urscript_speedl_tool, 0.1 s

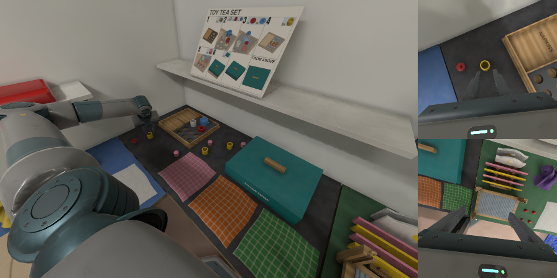R 475 242 -2, 0 100 0, 79 0 -62, 128. L -369 546 679, -23 89 38, 85 0 52, 35. Base. Head 38 42. Camera 1389, 0 67 74, 100 0 0

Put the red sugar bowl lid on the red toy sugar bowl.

speedl(in_tool([0.000, 0.000, 0.000, 0.00, 0.00, 0.00]), a=5) # right
rq_move(0) # right
speedl(in_tool([0.055, -0.175, 0.071, 0.13, -0.01, -0.24]), a=5) # left
rq_move(186) # left
set_base([0.000, 0.000, 0.00])
set_head([0.00, 0.00])
